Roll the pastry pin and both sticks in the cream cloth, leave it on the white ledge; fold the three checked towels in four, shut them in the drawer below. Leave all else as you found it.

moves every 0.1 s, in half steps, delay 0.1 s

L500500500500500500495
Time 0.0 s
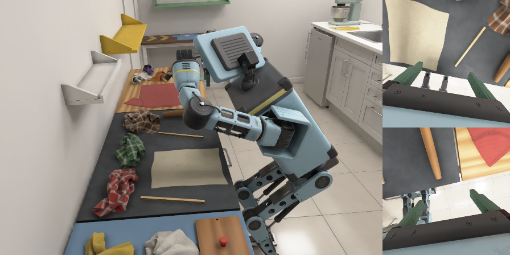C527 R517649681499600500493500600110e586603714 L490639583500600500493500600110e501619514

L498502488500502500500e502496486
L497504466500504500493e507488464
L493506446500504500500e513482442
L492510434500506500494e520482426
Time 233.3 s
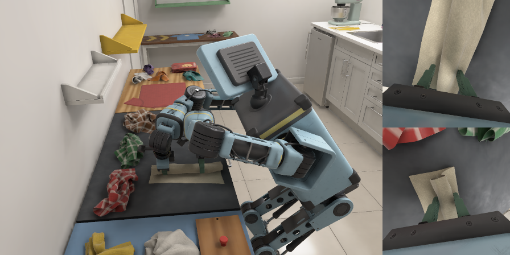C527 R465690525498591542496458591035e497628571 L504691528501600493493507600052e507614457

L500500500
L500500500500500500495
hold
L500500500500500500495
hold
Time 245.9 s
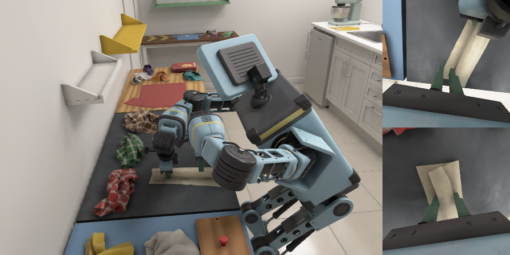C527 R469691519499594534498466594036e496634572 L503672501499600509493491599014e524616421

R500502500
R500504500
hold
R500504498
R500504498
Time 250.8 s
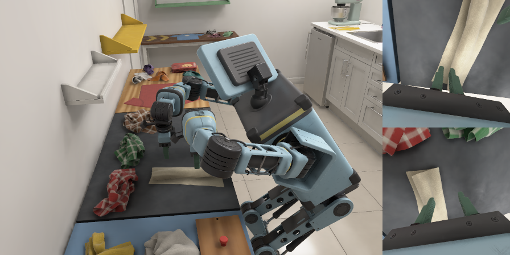C527 R467672538500599513494487599056e494624602 L498675512501600500498500600014e515615436

R496478574488498498500 L487508526
R498480578492500498500 L487512526
R498484584496500498500 L487512526500502500500
R500484590496500498500 L487512526
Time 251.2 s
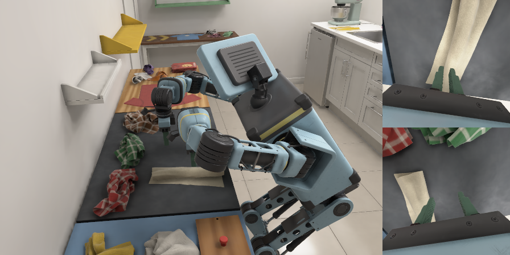C527 R467667555501600506493494600056e497624621 L495678518502600499500501600014e511615443

R502484588496500498500 L487512526500502500500
R502486584496500500500e530500571 L489512524
R502488578496500500500e532498565 L490510520500502500500
R504490570 L492508518
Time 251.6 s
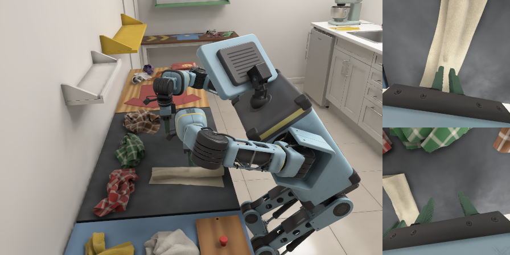C527 R467664574501600502493498600056e504625637 L493680523502600498501502600014e509617448

R503492554496500498500 L494506514
R501496540 L494506510500502500500
R501498522
R502500508500500500500
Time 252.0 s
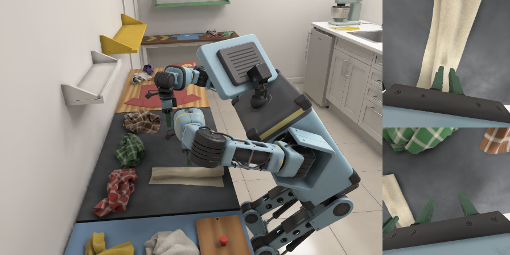C527 R468663583502600500493500600056e508626644 L492681525502600498502502600014e508618450

L500500500
R500500500
hold
L500504500502500502500
L500508500
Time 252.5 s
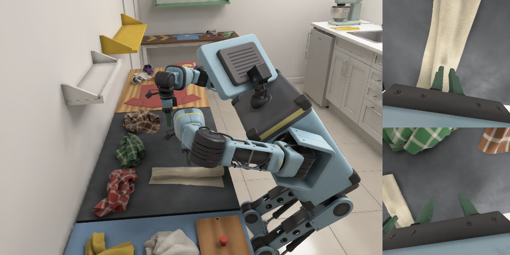C527 R468663583502600500493500600056e509626645 L492681525502600499502501600014e508618450

L500508498
L500508500
L500508500
L500508500
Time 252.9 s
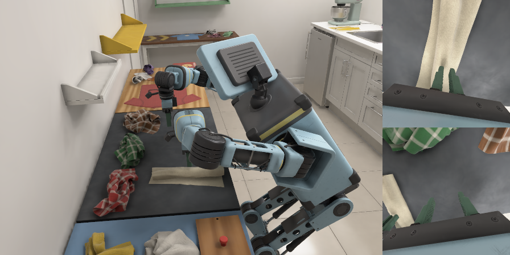C527 R468663583502600500493500600056e509626645 L492683525501600499502501600014e507619450

L500508498502500502500e502496498
L500508498
L500508500
L498510500
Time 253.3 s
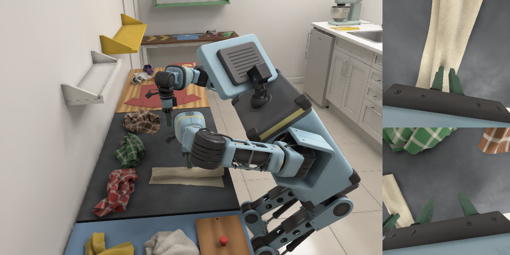C527 R468663583501600500493500600056e509626645 L492685525500600500502500600014e508619449

L498510498
L500508498500500502500
L500500500500500500500
hold
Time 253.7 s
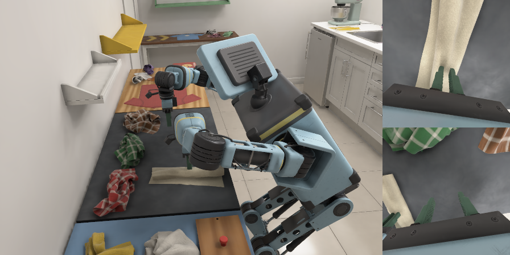C527 R468663583501600500493500600056e509626645 L492686525499600500502500600014e507620449

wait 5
L500502500
hold
hold
L500504500
hold
L500504498
L500502496
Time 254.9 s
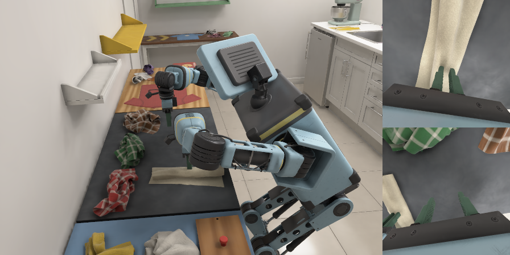C527 R468663583501600500493500600056e509626645 L492686525500600500502500600014e507620449

L500504492
L500504490
L500504490
L500504490
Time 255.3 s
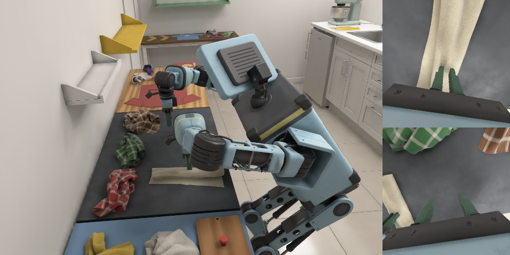C527 R468663583501600500493500600056e509626645 L491686523500600500502500600014e508620448

L500504492
L500504492
L500504490
L500504490
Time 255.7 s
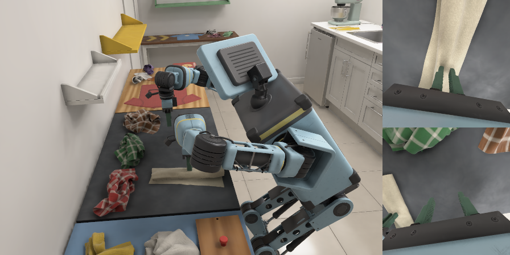C527 R468663583501600500493500600056e509626645 L492686522500600500502500600014e508620446

L500504490
L500504492
L500502492
L500504492
